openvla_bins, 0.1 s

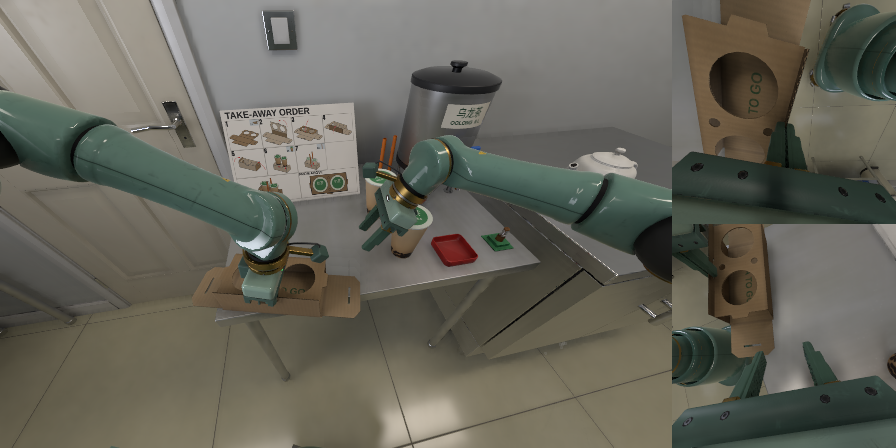R 69 26 507, -49 64 59, -2 -69 72, 52. L -128 145 448, -14 73 67, -8 67 -74, 1. Base. Camera 489, 0 -72 -69

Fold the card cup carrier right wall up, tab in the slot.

128 128 128 128 128 128 120 128 128 128 128 128 128 0 128 128 128
